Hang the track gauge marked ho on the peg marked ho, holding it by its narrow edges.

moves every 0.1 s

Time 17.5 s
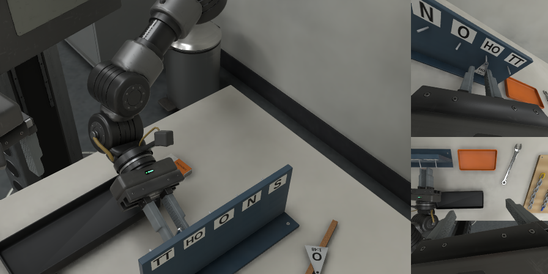C544 R436625349500600500438500422110e377550368 L491673367552539424426475437023e496612459

L506501494e504506502
L505501494e502504501
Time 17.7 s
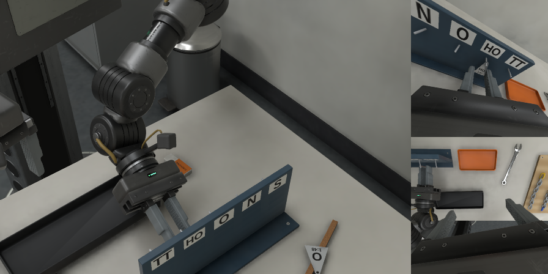C544 R436625349500600500438500422110e377550368 L492674365552539424427475437023e497613460

L505501494e502503500
L503500496e501503501
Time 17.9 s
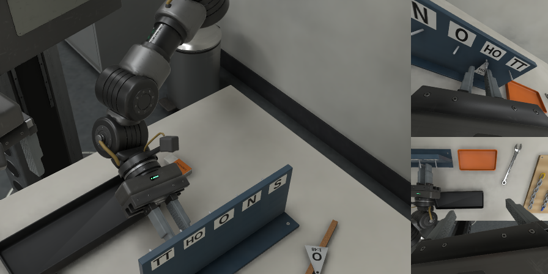C544 R436625349500600500438500422110e377550368 L493674364552539424427475437023e497614460

Le501502501
hold
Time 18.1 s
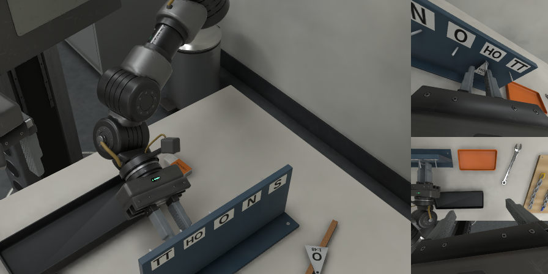C544 R436625349500600500438500422110e377550368 L494674364552539424426475437023e497615460

hold
L500500501500500500522
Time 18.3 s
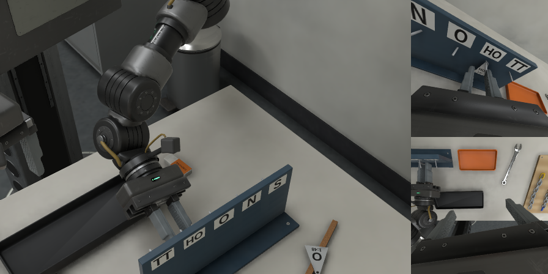C544 R436625349500600500438500422110e377550368 L494674364552539424426475437023e497615460

hold
L500500500
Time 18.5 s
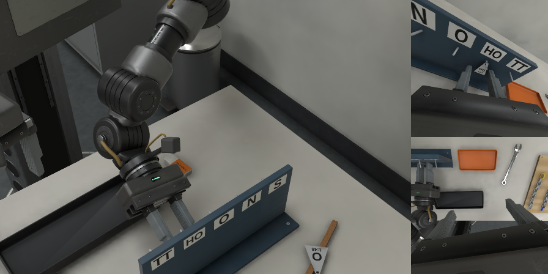C544 R436625349500600500438500422110e377550368 L494674364552539424426475437034e498615460

hold
hold
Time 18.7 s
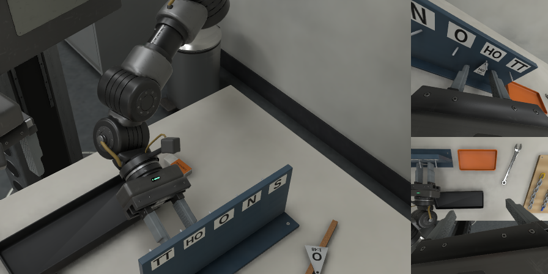C544 R436625349500600500438500422110e377550368 L494674364552539424426475437045e497615460

hold
L494499507
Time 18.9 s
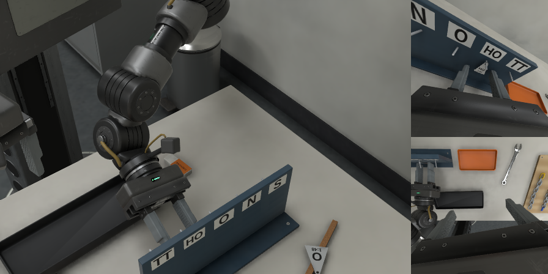C544 R436625349500600500438500422110e377550368 L494674364552539424427475437045e497615460

L484496520e512514507
L476489531
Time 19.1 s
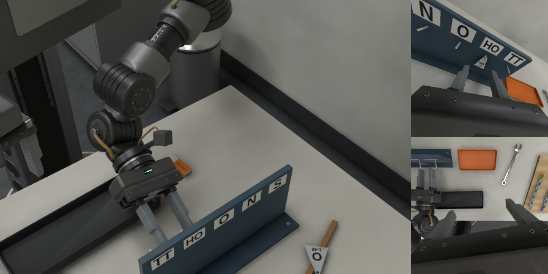C544 R436625349500600500438500422110e377550368 L490673367552539424426475437045e499617461

L474481535
L478479529500500500500e501539508
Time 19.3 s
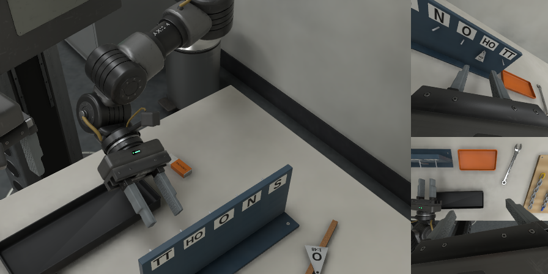C544 R436625349500600500438500422110e377550368 L485670375552539424426475437045e502623463

L488487515
L498496504
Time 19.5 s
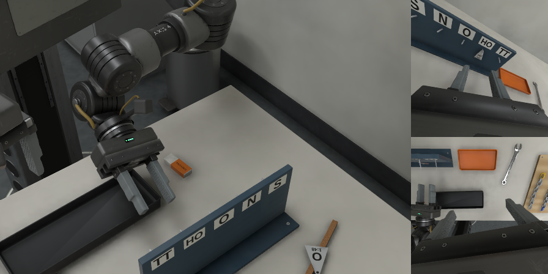C544 R436625349500600500438500422110e377550368 L482666378551540424426475437045e502630465

hold
hold
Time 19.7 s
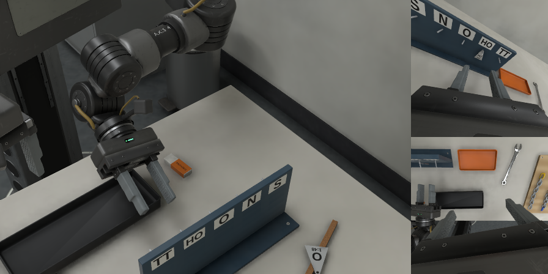C544 R436625349500600500438500422110e377550368 L482666378552540424426475437045e501630464

hold
hold
